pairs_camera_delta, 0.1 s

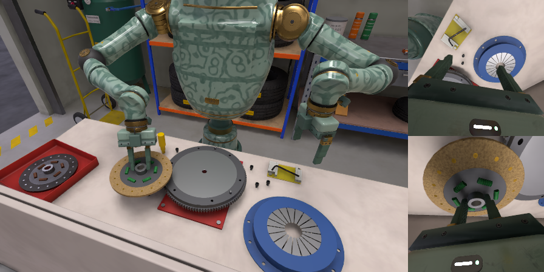R -204 97 736, 3 97 25, 100 -5 7, 38. L 303 33 670, 1 80 60, 17 59 -79, 102. Base. Camera 642, -1 -80 -60

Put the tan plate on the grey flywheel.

R: position x=+58 y=-8 z=+4 rotation rx=-0.2 ry=-4.9 rz=-4.3 grip=-10 | L: position x=+0 y=+0 z=+0 rotation rx=+0.0 ry=+0.0 rz=+0.0 | base forward=+0 left=+0 turn_left=+0.0
